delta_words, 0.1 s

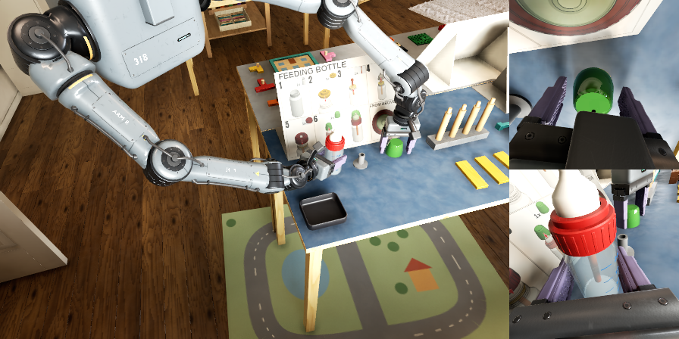R 187 765 786, 70 26 66, 69 1 -73, 59. L 407 812 845, 0 100 0, 99 0 -12, 76. Base. Camera 1592, -7 72 70, 100 9 0

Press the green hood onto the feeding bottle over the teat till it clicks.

R right 0 close 9 L down 6 tipaway 0 close 30 B500500500
